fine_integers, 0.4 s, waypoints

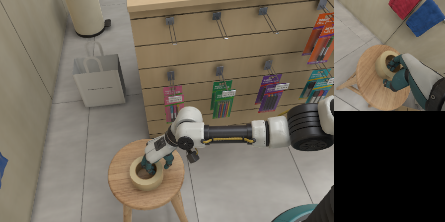R 592 -300 444, 0 0 -100, 97 26 0, 31, tips 15 25 124, 23 70 125, 6 71 124, -10 40 66, -21 39 59. Camera 517 177 1324, 5 -63 -77, -100 -1 -5
59217,-29986,44421,19092,24923,19,3068,1517,2480,12368,2339,6990,12483,595,7106,12449,-970,4018,6576,-2105,3937,5934

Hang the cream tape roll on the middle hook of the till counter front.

59242,-29938,44013,19114,24945,-46,2089,1512,3069,12312,2370,6420,12515,593,6502,12482,-978,4026,6618,-2088,3935,5901
